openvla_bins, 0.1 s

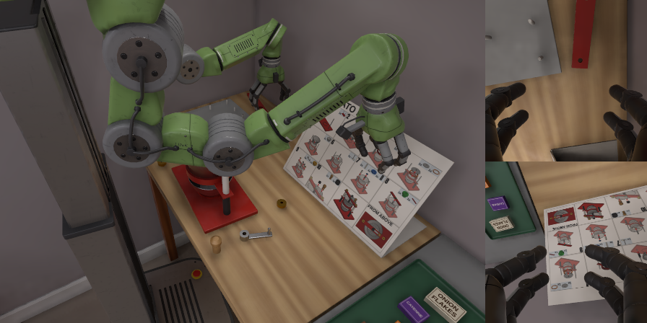R 302 -12 765, 29 65 70, -36 -61 71, 44, tips 19 -30 146, 18 30 146, -18 30 146, -18 -30 146. L 98 -216 1274, 1 76 65, 94 -23 26, 96, tips 18 57 146, 18 -55 146, -18 -55 146, -18 56 147. Base. Camera 794, 0 -76 -65

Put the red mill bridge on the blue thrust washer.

128 128 128 128 128 128 88 128 128 128 128 128 128 128 128 128 128 128 128 119 124 143 128 129 129 162 128 126 128 128 132 126 128 132 126 128 125 127 128 128 128
